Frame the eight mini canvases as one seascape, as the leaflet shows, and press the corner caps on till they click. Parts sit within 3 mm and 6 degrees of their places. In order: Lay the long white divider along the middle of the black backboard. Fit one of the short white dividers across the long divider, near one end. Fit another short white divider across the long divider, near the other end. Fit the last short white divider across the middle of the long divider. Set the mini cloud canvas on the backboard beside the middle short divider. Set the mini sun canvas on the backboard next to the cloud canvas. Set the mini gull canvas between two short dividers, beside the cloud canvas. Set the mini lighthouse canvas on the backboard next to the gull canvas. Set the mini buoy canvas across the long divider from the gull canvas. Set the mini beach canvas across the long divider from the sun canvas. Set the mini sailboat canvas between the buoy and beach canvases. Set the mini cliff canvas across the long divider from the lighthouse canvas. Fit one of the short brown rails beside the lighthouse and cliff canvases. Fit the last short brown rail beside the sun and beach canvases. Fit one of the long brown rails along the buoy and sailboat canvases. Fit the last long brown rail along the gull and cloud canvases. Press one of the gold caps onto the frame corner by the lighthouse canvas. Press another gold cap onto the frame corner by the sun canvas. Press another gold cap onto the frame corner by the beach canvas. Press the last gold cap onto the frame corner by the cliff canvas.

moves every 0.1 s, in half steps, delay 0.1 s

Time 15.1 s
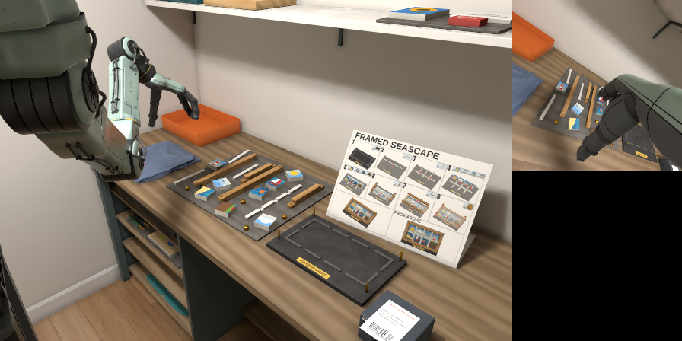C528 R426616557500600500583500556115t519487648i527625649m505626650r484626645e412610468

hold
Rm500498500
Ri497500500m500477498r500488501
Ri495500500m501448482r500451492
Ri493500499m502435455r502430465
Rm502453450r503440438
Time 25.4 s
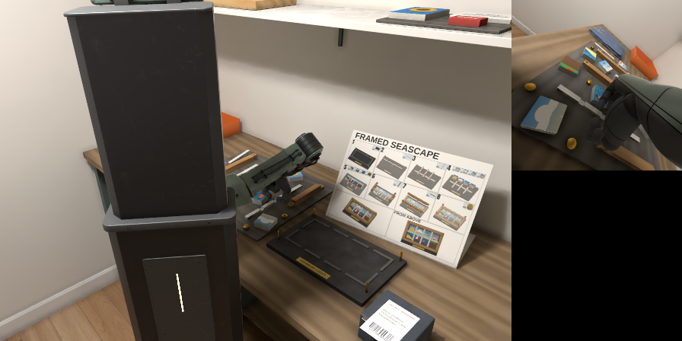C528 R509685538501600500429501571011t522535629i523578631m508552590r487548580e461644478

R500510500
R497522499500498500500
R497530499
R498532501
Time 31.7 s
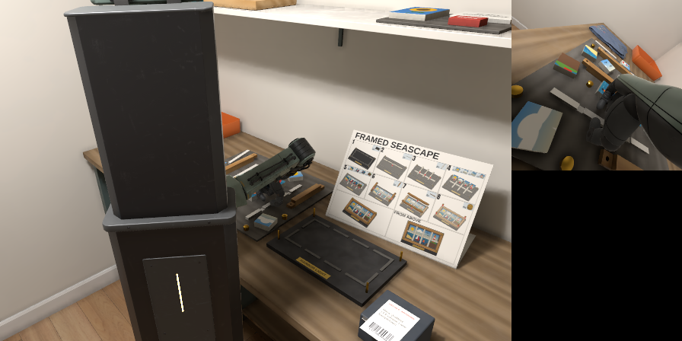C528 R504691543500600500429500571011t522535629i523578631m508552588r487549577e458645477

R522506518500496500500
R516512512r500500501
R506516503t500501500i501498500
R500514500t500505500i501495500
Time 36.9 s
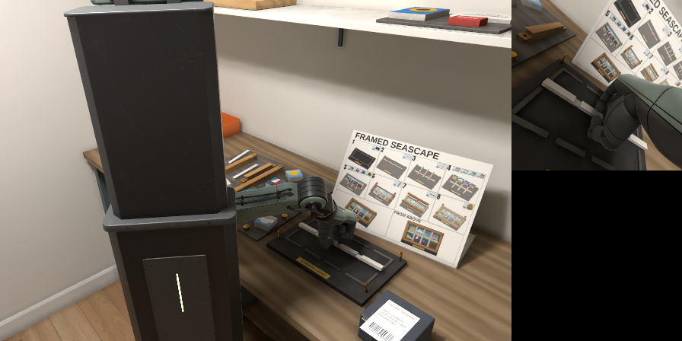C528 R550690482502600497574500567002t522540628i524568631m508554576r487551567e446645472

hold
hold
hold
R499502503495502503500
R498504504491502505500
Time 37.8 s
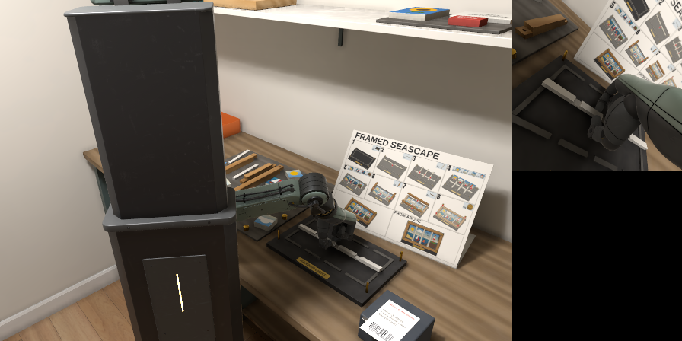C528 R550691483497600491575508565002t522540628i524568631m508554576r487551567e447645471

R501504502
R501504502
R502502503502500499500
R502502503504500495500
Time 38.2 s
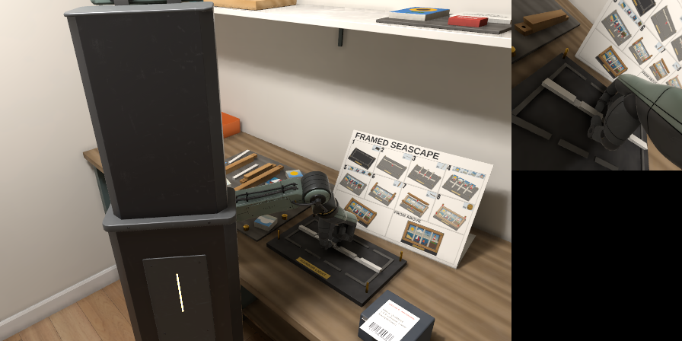C528 R550693483495599489575511565002t522540628i524568631m508554576r487551567e449645471

R499502498505500493500
R498502497507500492500
R499502498508500493500
R497502499506500494500
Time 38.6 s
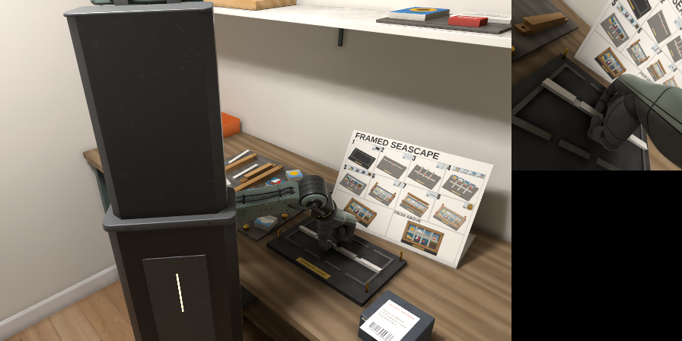C528 R550693483500600493576505565002t522539628i525568631m508554576r487551567e446645471

hold
hold
hold
Rt501503499i501497498
Rt500501500i500499500
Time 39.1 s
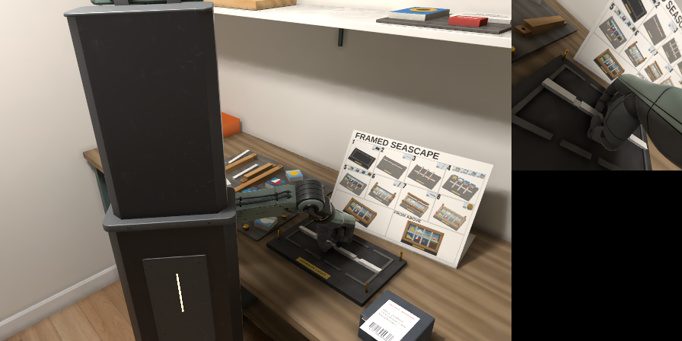C528 R550693483502600496576501565002t522539628i524568631m508554576r487551567e444645472

Rt500499500i500501500
hold
Rt500499500i500501500
R500496500t500499500i500501500
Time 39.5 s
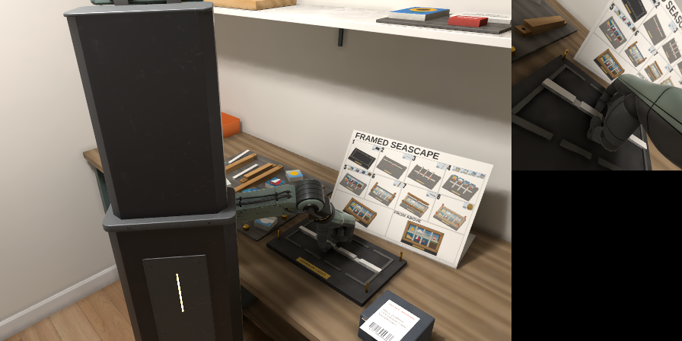C528 R550693483502600496576501565004t522538629i524569631m508554576r487551567e444645472

R500480500t500495500i499506500m500500501r500500501
R498464504502498499500t500493500i499509499m500499506r500498506
R488454523502492499500t500497500i499507500m500500507r500499506
R476452546500484500500t500501500m500500507r500499506
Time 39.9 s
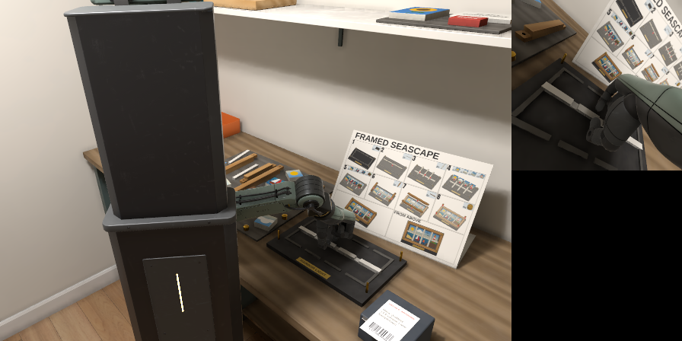C528 R550689484503600496575500566011t522533628i524574631m508553578r487551569e445645472

R462466570501476502500t500503500m500500507r500499506
R454486589501470502500m500499506r500499505
R451496595501466502500r500499504
R447500597501466502500m500500502
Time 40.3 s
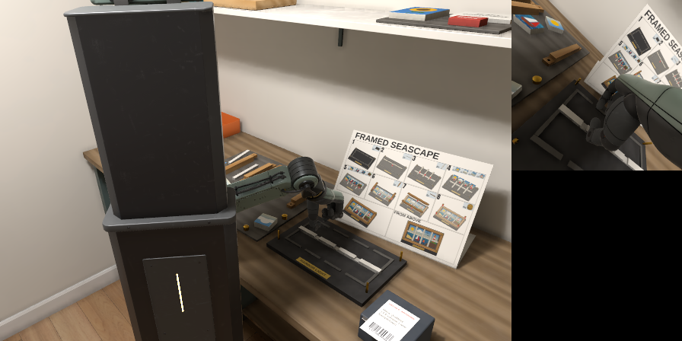C528 R542681498503600496563501578012t522534629i523578631m508552587r487549577e442645471

R449500596503466501500
R449500596504466502500
R449502596504468502500
R449502596503468501500
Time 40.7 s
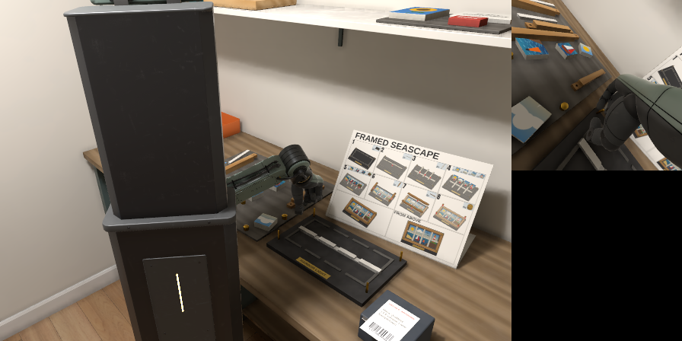C528 R531681519503600497541501591011t522535629i523578631m508552589r487549579e441645469

R447500597503466501500
R448500599504466502500
R450500598504466502500
R450500598504466502500
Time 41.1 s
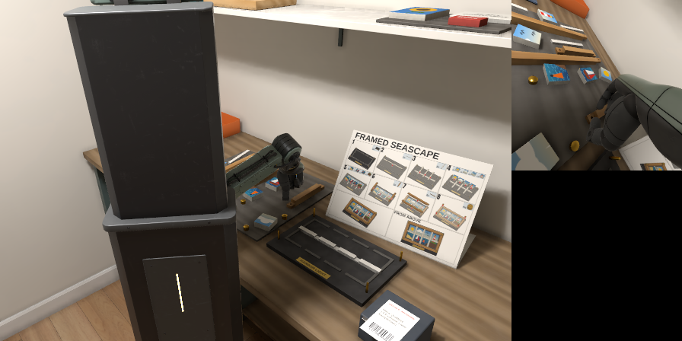C528 R519681541504600498517501599011t522535629i523578631m508552589r487549579e445645469

R449502596502466503500
R449500596502466503500
R449500596504466502500
R449500596503468501500
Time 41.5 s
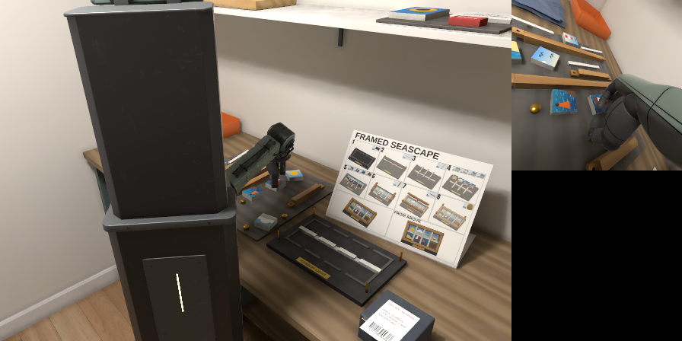C528 R507681562503600499491501600011t522535629i523578631m508552589r487549579e454645476

R448500599501468502500
R448500599502466503500
R450500598504466502500
R450500598503466501500
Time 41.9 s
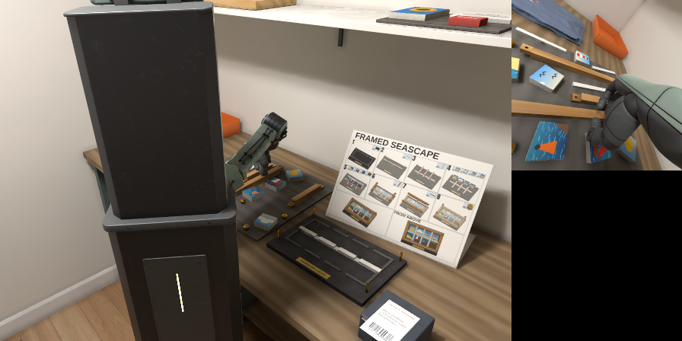C528 R496682583502600499466501594011t522535629i523578631m508552589r487549579e461643489

R450498598501468502500
R450498598502468503500
R450500598502466503500
R449500596501468502500
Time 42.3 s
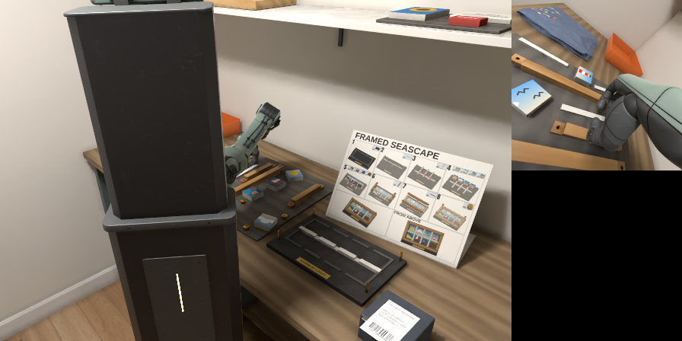C528 R484682605501600500443501582011t522535629i523578631m508552589r487549579e467637507

R452500590503470501500
R457502582503472501500
R463504572503476501500
R468508562503480501500
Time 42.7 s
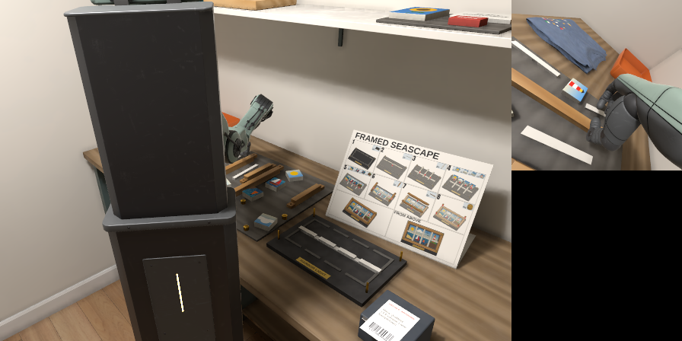C528 R474682624501600500425501566011t522535629i523578631m508552589r487549579e470626527

R476512551501484502500
R483514535501488502500
R490512519502494499500
R497506506502498499500
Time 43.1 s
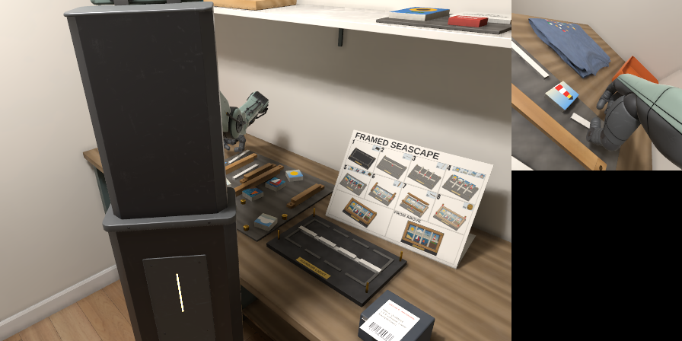C528 R468685635500600499417500556011t522535629i523578631m508552589r487549579e471614542

hold
R500500500
hold
R500504500
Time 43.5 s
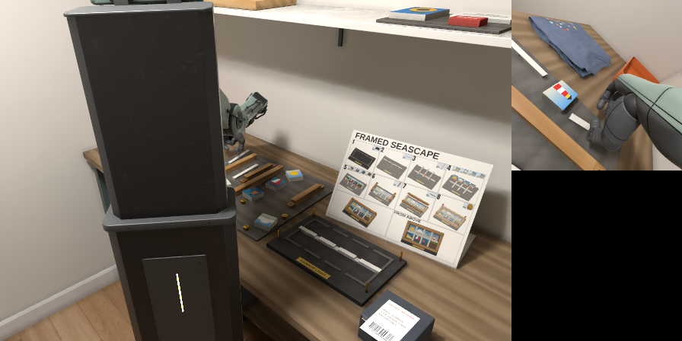C528 R467685636500600500417500555011t522535629i523578631m508552589r487549579e471613543

R502514499
R503524498
R503530498
R503530498
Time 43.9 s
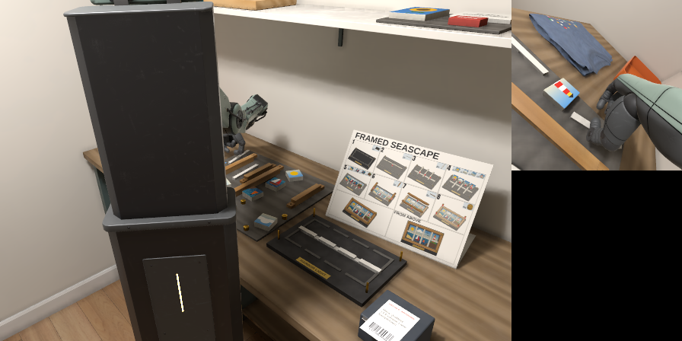C528 R467688636500600500417500555011t522535629i523578631m508552589r487549579e471612543

R512516493
R520504486
R523500484
R518498487
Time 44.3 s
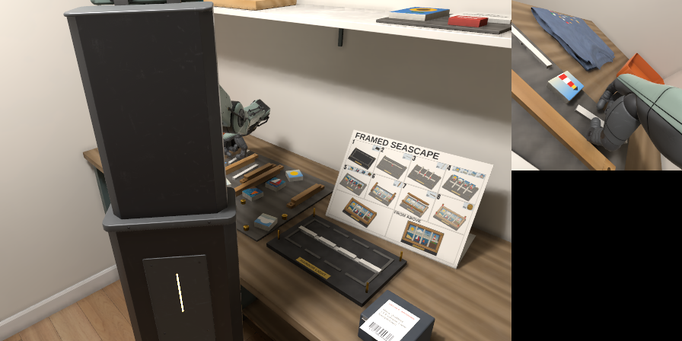C528 R470692635500600500417500555011t522535629i523578631m508552589r487549579e473612543

R503496498
R490496506
hold
hold
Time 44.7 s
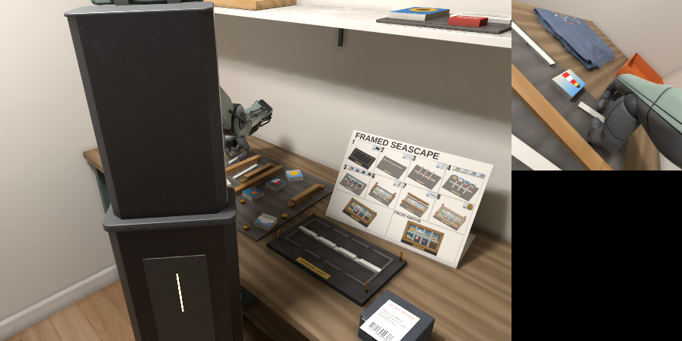C528 R471692634500600500417500555011t522535629i523578631m508552589r487549579e473613542

R500498500
hold
hold
R500504500
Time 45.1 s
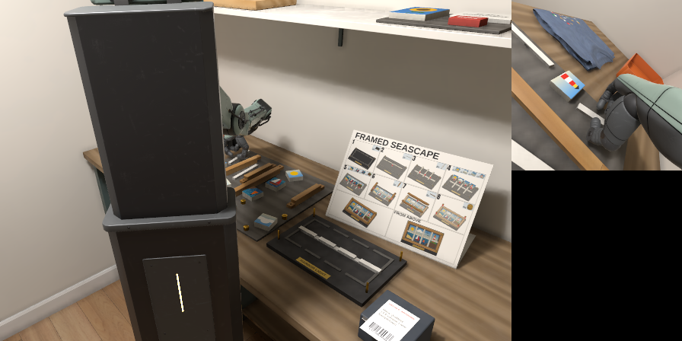C528 R471691634500600500417500555011t522535629i523578631m508552589r487549579e473613542

R503506501
R503510501
R500514500t500501500i500498500
R500514500t500504500i500495500
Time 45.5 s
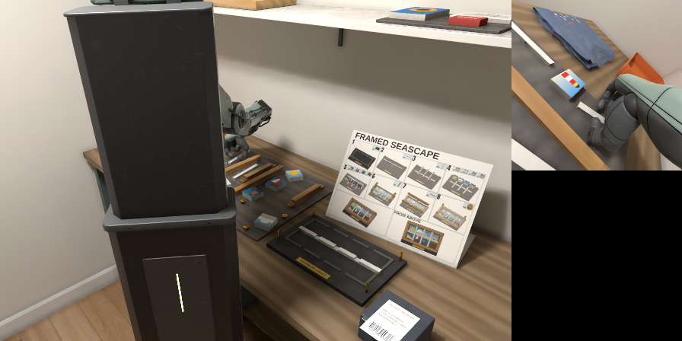C528 R471693634500600500417500555011t522535629i523578631m508552589r487549579e473612543

R500510500
R500506500t500504500i501495500
Ri501494500
hold
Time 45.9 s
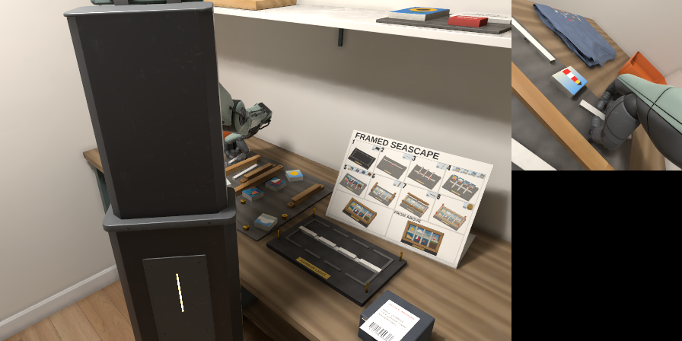C528 R471695634500600500417500555005t522539629i524573631m508552589r487549579e474610544

Rt500498500i500498500
Rt500499499i500499499
R499500498t501502498i501497498m500500497r500500497
R499492498t501505497i501496497m500500496
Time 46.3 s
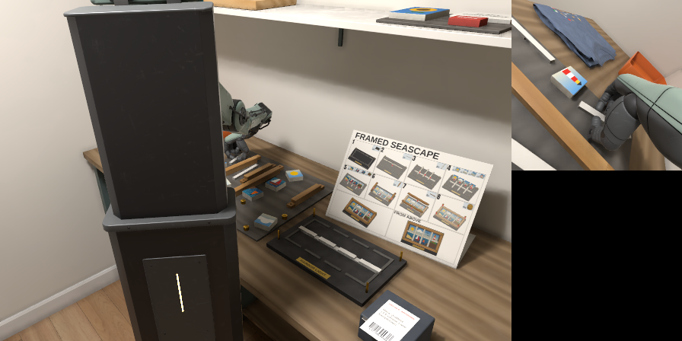C528 R471695634500600500417500555004t522538629i524569631m508552589r487549579e474610544

R500482500t501505498r500500496
R500470500t500506498i500495498m500500496r500500497
R500464500t500505499m500500496r500500497
R500476500m500500496r500500497
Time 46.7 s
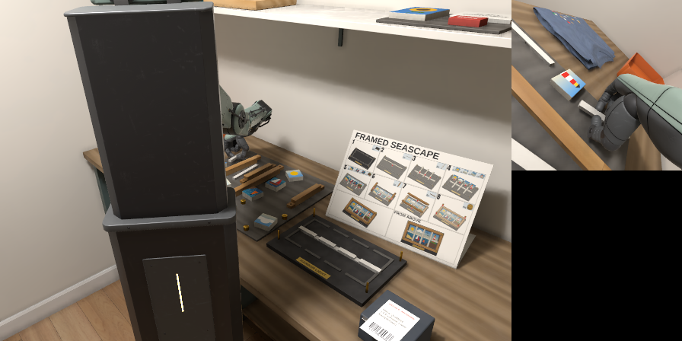C528 R471691634500600500417500555002t522540627i525569630m508552585r487549575e473613542

R500492500t501505499m500500496r500501497
Rm500500496r500501497
hold
R500498500m500501497r500501497
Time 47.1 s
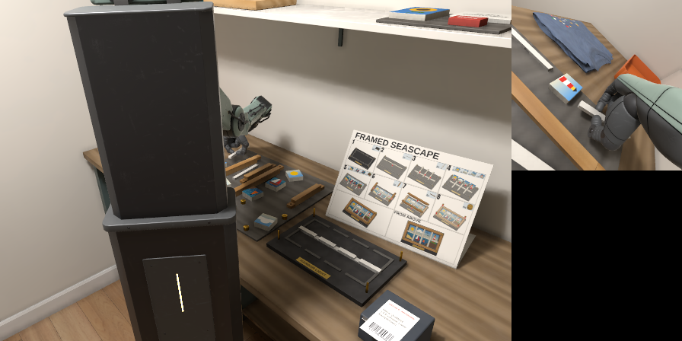C528 R471688634500600500417500555001t522540628i524569630m508553579r487550571e473614541

R501484497
R504470491
R514462476i501494497m500501499r500501499
R522458462500502500500
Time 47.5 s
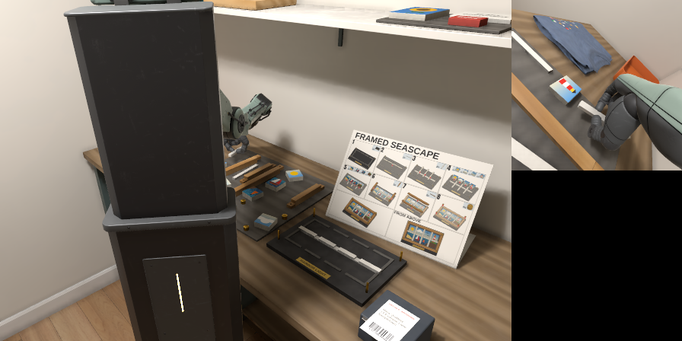C528 R471685633500600500417500555002t522540628i524569631m508554576r487550568e472615540

R521470460
R516484468500502500500
R508494482
R501500495
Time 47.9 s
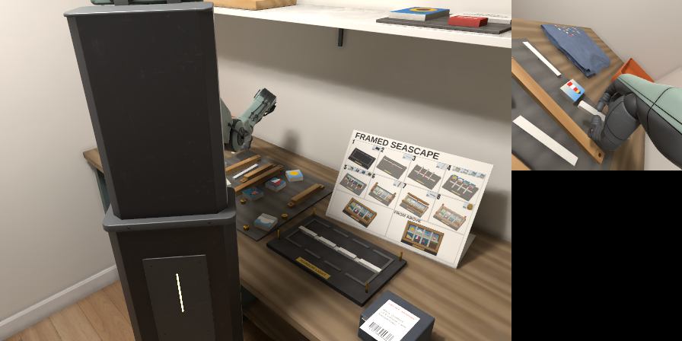C528 R476678625501600501418500557002t522540628i524568630m508554576r487551568e473622532

hold
hold
hold
R500492500e501492502
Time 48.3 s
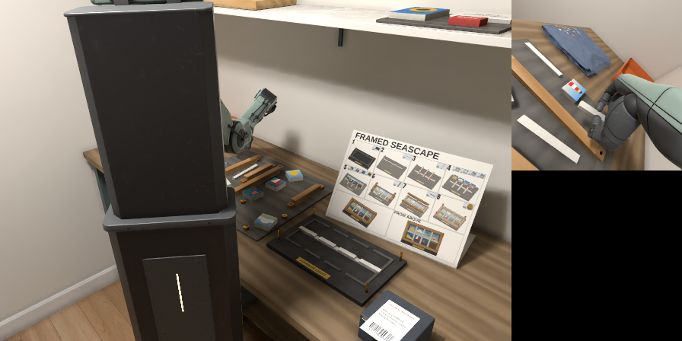C528 R476678625500600501418500557002t522540628i524568630m508554576r487551568e473622531

R500480500e501478502
R500466500e500464500
R500454500e500458500
R499446498e500458500
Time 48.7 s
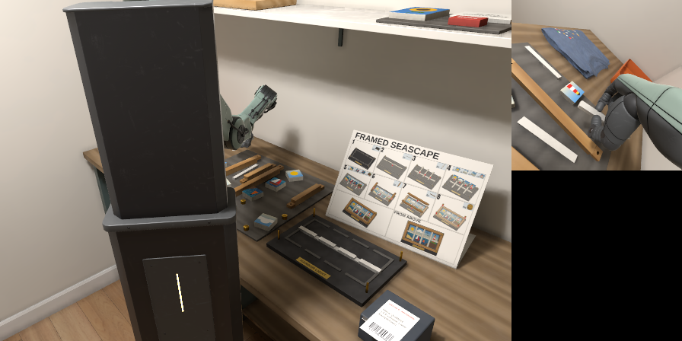C528 R476674625500600501418500557002t522540628i524568630m508554576r487551568e473618531

R499450498e500458500
R500458500e501456502
R500458500e501456502
R500456500e501456502
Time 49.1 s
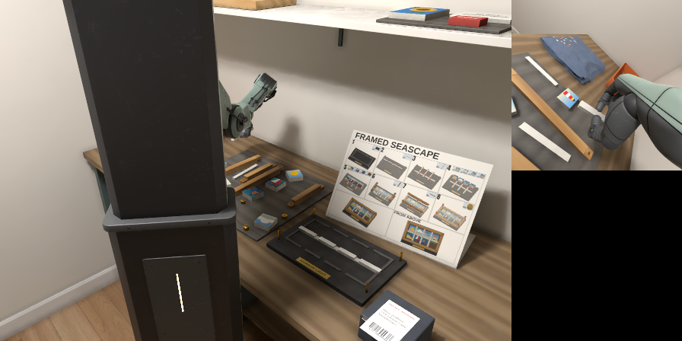C528 R476663624500600501418500557002t522540628i524568630m508554576r487551568e473608531

R500456500e501456502
R500458500e501458502
R500460500e501460502
R500462500e500460500
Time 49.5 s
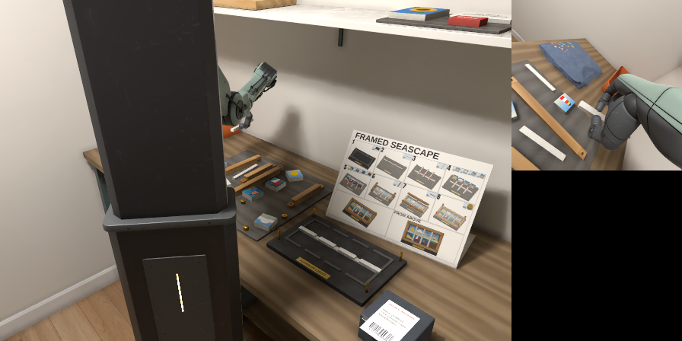C528 R476653625500600501418500557002t522540628i524568630m508554576r487551568e473599531

R500470500e500460500
R500482500e500470500
hold
hold
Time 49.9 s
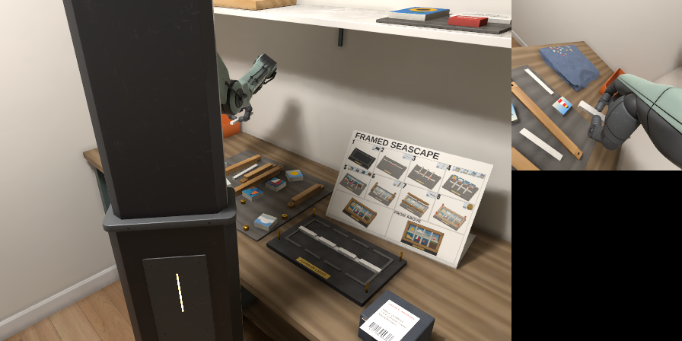C528 R476646625500600501418500557002t522540628i524568630m508554576r487551568e473591531

hold
hold
hold
B496500500
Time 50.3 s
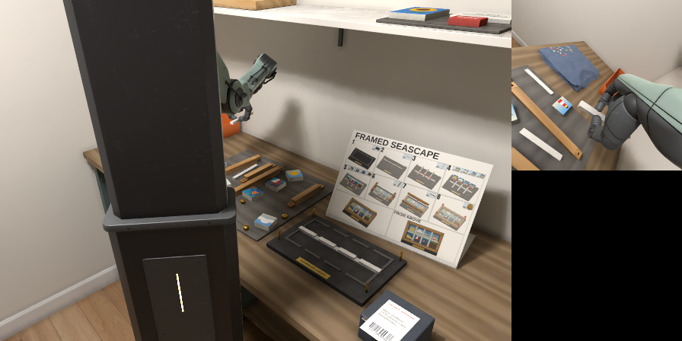C528 R476646625500600501418500557002t522540628i524568630m508554576r487551568e473591531

B486500500
B475500503
B470499510
B475499513
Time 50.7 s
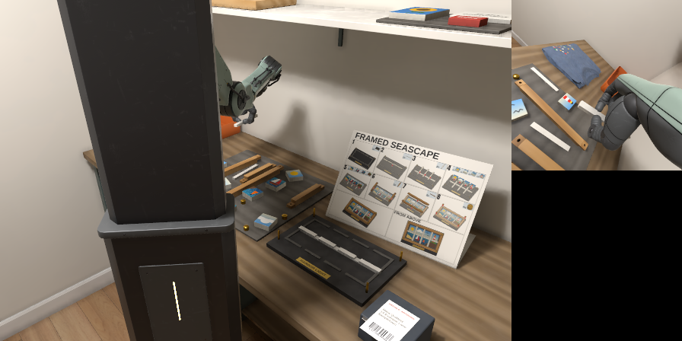C528 R481647617500600500419500558002t522540628i524568630m508554576r487551568e475590525

B487499511
hold
hold
hold
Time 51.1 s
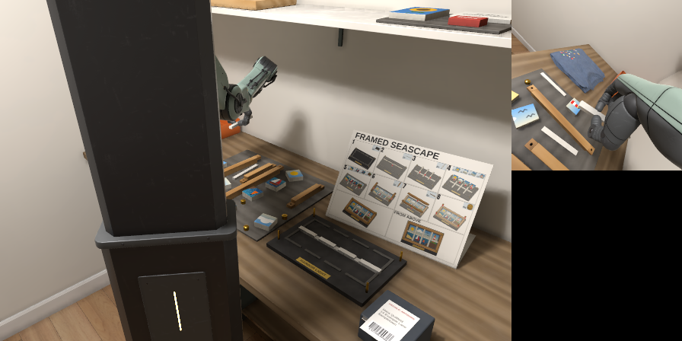C528 R476646612501600501417500556002t522540628i524568630m508554576r487551568e473591519

hold
hold
hold
hold
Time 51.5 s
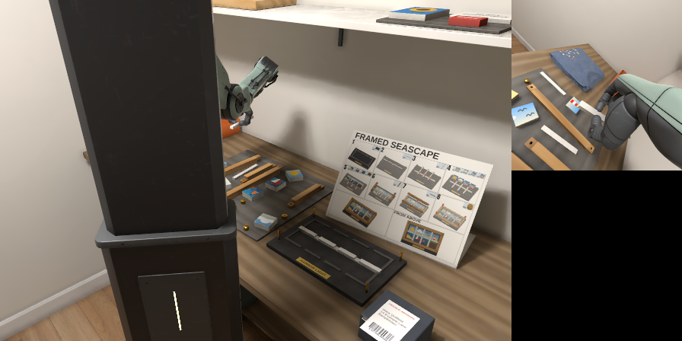C528 R477646612500600501418500557002t522540628i524568630m508554576r487551568e473591519

hold
hold
R510498481 B500500500
R519498461500502500500
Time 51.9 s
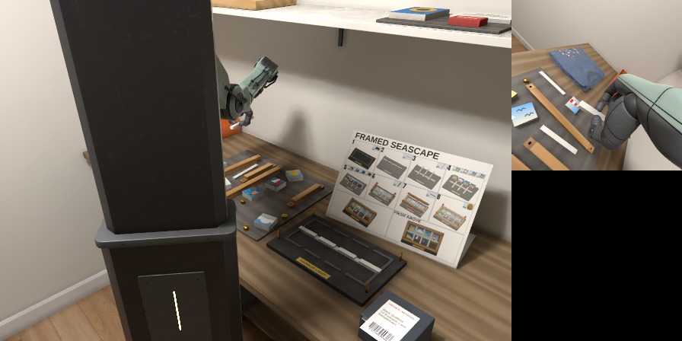C528 R477646612500600501418500557002t522540628i524568630m508554576r487551568e473591519

R530502444500504500500
R538506430500504500500
R546510416500504500500
R550512409500504500500
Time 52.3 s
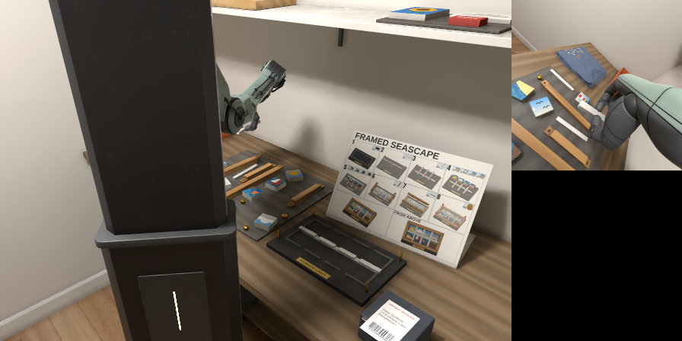C528 R485647599501600501419500559002t522540628i524568630m508554576r487551568e474597509

R550514407500504500500
R550516407497504499500
R551520408497504499500
R551522411497504499500
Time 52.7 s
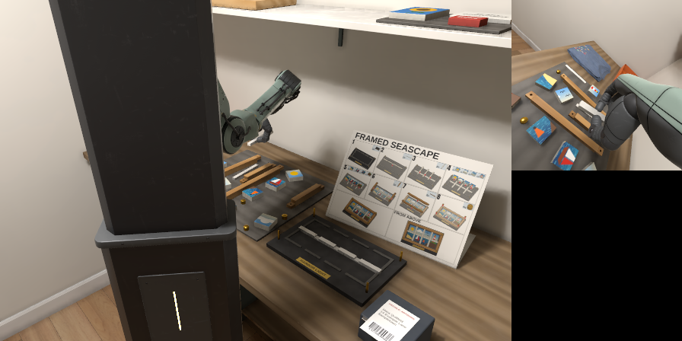C528 R496650578501600502421499562002t522540628i524568630m508554576r487551568e474604494

R550524409497504499500
R550524409499504498500
R550524409500504500500
R550526409497504499500
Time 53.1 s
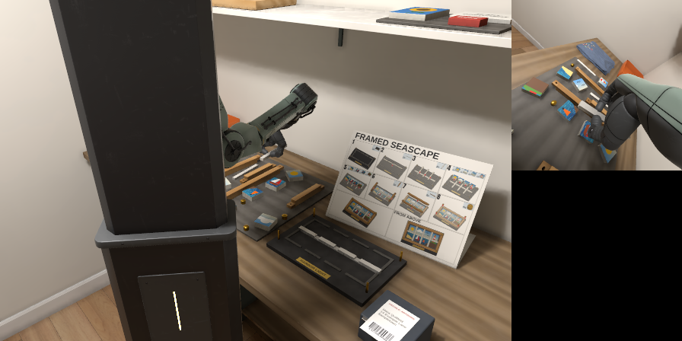C528 R507655558501600503423499564002t522540628i524568630m508554576r487551568e473608483

R550528409497504499500
R550528409497504499500
R550528409497504499500
R550528409499504498500
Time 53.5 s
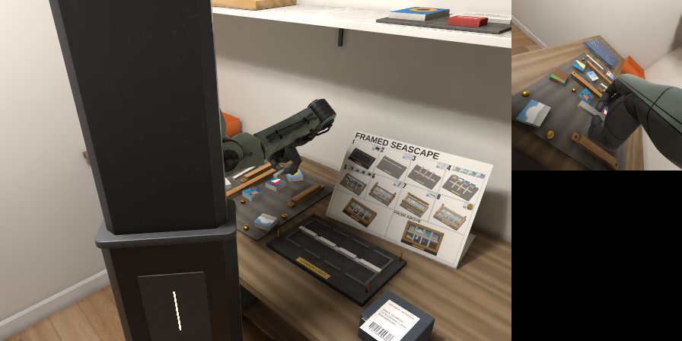C528 R518661538501600502425499567002t522540628i524568630m508554576r487551568e472610474

R551528411499504498500
R550528409497504499500
R550526409497506499500
R551524411
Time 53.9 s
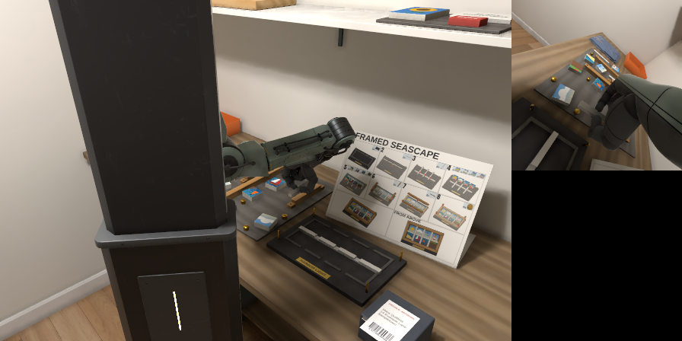C528 R529667518501600503428499569002t522540628i524568630m508554576r487551568e474610469

R551524408496504498500
R551522408498504497500
R551522408499504498500
R551520408497504499500
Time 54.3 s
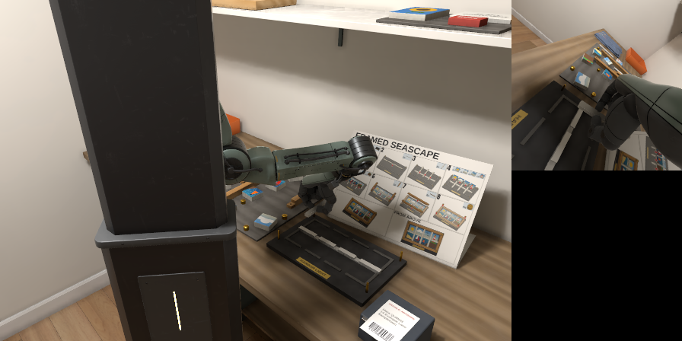C528 R540672498502600503430499572002t522540628i524568630m508554576r487551568e479609464

R552516406497504499500
R553514407497504499500
R551516408497506499500
R548522410
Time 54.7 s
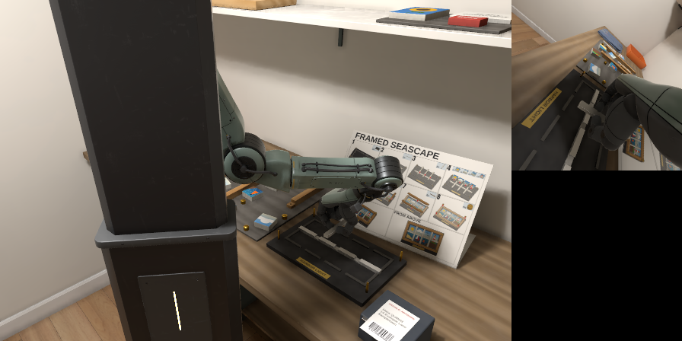C528 R552676478502600503433499574002t522540628i524568630m508554576r487551568e489606459

R541534423497504499500
R535544441
R520544466
R507538489498500497500
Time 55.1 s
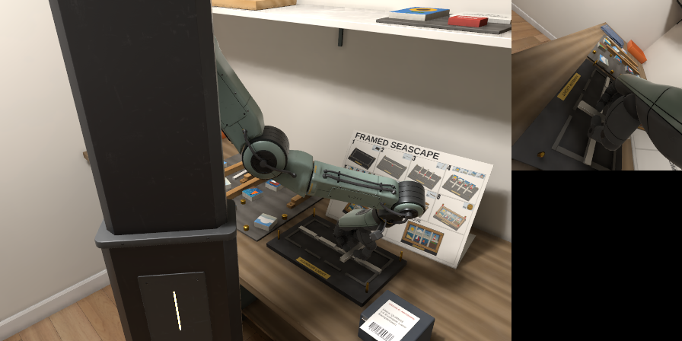C528 R560685463502600503435499576002t522540628i524568630m508554576r487551568e502599452

R501528497
R500514500499500498500
R500506500
hold
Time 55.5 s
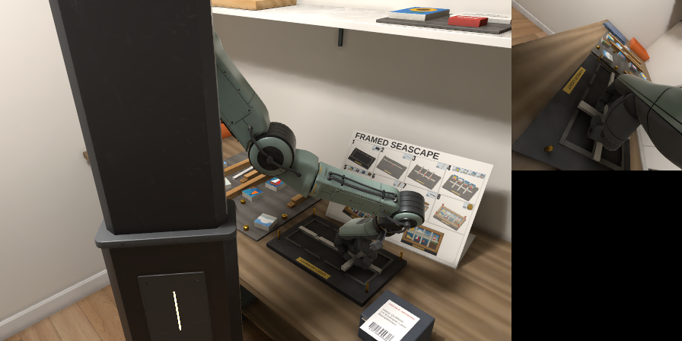C528 R560690462503600502435500576002t522540628i524568630m508554576r487551568e506597451

hold
hold
hold
R501500502495500499500
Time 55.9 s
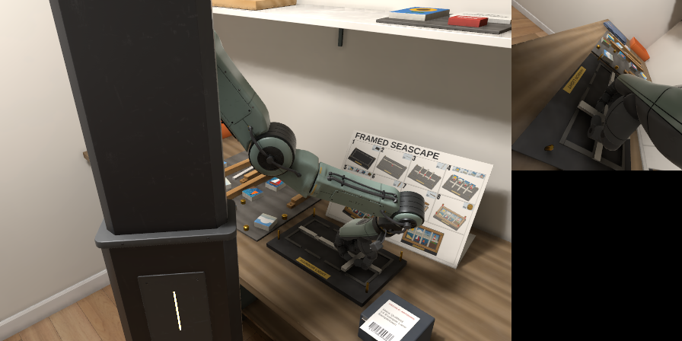C528 R560690462503600502435500576002t522540628i524568630m508554576r487551568e506597451

R501500506482498497500
R500502507479496496500
R499504505486498496500
R498504501
